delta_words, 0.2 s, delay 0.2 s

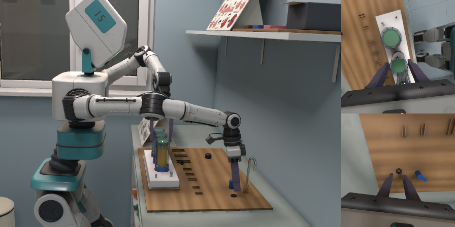R 278 564 1328, 17 99 -1, 9 0 100, 36. L -22 456 1555, 1 100 0, -100 1 -4, 68. Base. Camera 619, 1 22 98, 100 -5 0

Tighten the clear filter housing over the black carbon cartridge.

R right 0 L up 1 ccw 20 B500500500
